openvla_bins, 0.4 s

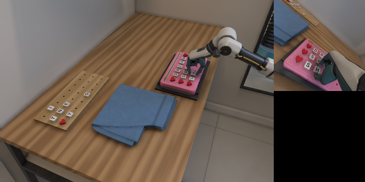R 275 -94 1103, 0 76 65, -91 -27 31, 11, tips 15 28 124, 15 62 126, 6 45 63, -10 42 56, -22 42 51. Base. Camera 710, 0 -76 -65

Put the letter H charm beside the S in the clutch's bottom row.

128 130 130 128 128 128 0 128 128 128 128 128 128 128 128 128 128 128 128 128 128 128 128 128 128
